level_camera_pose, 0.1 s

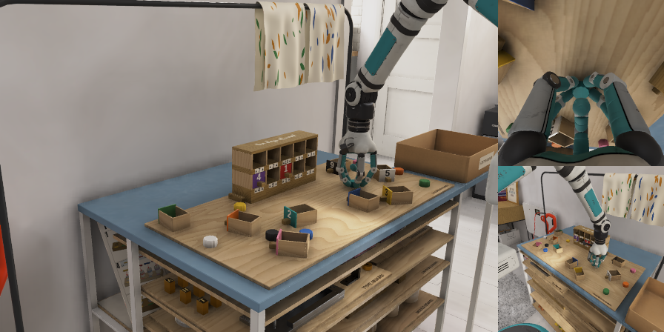R 311 460 1355, 0 100 0, -6 0 100, 26, tips 0 -21 147, 20 -7 147, 13 17 148, 13 -17 93, -20 -7 148. Base. Camera 487, 0 30 96, 100 -1 0
R578615589500600500494500600026t500500500i500500500m500500500r500500500l500500500 B500500500

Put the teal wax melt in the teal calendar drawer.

R578614589500600500494500600011i500501500m491488493l513505494
